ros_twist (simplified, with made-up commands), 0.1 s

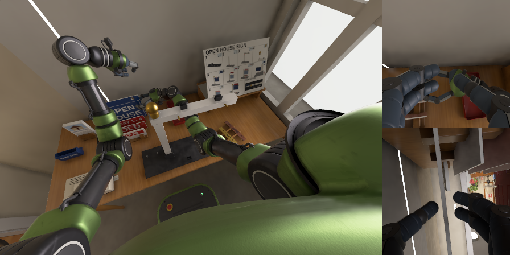R 707 101 832, -9 96 -26, -100 -9 2, 20, tips 0 -19 146, 12 18 147, -12 18 147. L 705 68 1052, 60 -18 -78, -14 -98 12, 18, tips 0 18 146, 12 -17 147, -12 -17 146. Base. Camera 100 -23 1420, 50 -18 -85, -34 -94 0

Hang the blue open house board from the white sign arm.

right_twist: {linear: {x: 0.000, y: 0.000, z: 0.000}, angular: {x: 0.00, y: 0.00, z: 0.00}}
right_gripper: {position: 0.014}
right_thumb: {thumb_x: 0.000, thumb_y: 0.050, thumb_z: 0.002}
right_index: {index_x: 0.000, index_y: -0.043, index_z: -0.001}
right_middle: {middle_x: 0.000, middle_y: -0.040, middle_z: 0.000}
left_twist: {linear: {x: 0.000, y: 0.000, z: 0.000}, angular: {x: 0.00, y: 0.00, z: 0.00}}
left_gripper: {position: 0.018}
left_thumb: {thumb_x: 0.000, thumb_y: 0.000, thumb_z: 0.000}
left_index: {index_x: 0.000, index_y: 0.000, index_z: 0.000}
left_middle: {middle_x: 0.000, middle_y: 0.000, middle_z: 0.000}
cmd_vel: {linear: {x: 0.000, y: 0.000}, angular: {z: 0.00}}
